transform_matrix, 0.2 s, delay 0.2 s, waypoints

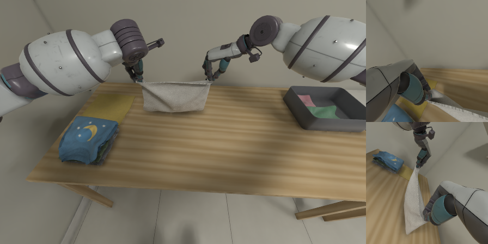R 786 -132 1054, 18 10 -98, 40 90 16, 0, tips 16 49 153, 26 59 153, 5 68 155. L 784 206 1052, 19 0 -98, -76 -63 -15, 0, tips 22 -46 153, 25 -66 155, 6 -61 155. Base. Head 0 49. Camera 213 0 1394, 66 0 -75, 0 -100 0
right matrix: -0.897 0.404 0.178 0.786 0.424 0.900 0.098 -0.132 -0.121 0.163 -0.979 1.054; gripper: 0.000; thumb: 0.016 0.049 0.153; index: 0.026 0.059 0.153; middle: 0.005 0.068 0.155
left matrix: 0.620 -0.762 0.188 0.784 -0.776 -0.631 -0.001 0.206 0.120 -0.145 -0.982 1.052; gripper: 0.000; thumb: 0.022 -0.046 0.153; index: 0.025 -0.066 0.155; middle: 0.006 -0.061 0.155
base: 0.000 0.000 0.000
head: -0.001 0.851

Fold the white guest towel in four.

right matrix: -0.888 0.416 0.198 0.777 0.440 0.893 0.099 -0.143 -0.136 0.175 -0.975 1.079; thumb: 0.025 0.079 0.141; index: 0.029 0.044 0.147; middle: 0.006 0.057 0.150
left matrix: 0.580 -0.783 0.223 0.775 -0.804 -0.595 0.000 0.198 0.133 -0.179 -0.975 1.075; thumb: 0.025 -0.076 0.141; index: 0.029 -0.046 0.146; middle: 0.007 -0.052 0.149
head: -0.010 0.850
